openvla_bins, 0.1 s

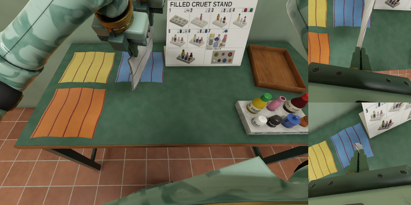R -16 -291 487, 11 8 99, 98 17 -12, 2. L -60 -145 389, 9 17 98, 98 18 -13, 2. Base. Head -15 56. Camera 1326, 0 -56 -83

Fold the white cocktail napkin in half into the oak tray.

130 123 127 129 129 130 0 128 123 126 129 130 130 1 128 128 128 128 128
